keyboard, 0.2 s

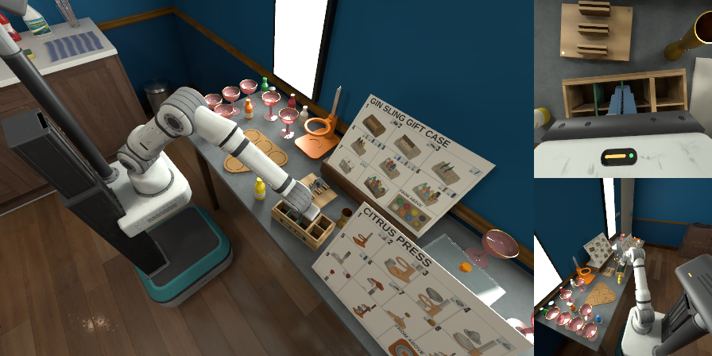R 146 804 471, 28 91 29, 73 0 -69, 2. Base. Camera 857, 0 79 62, 100 0 0

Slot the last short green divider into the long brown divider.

> z15
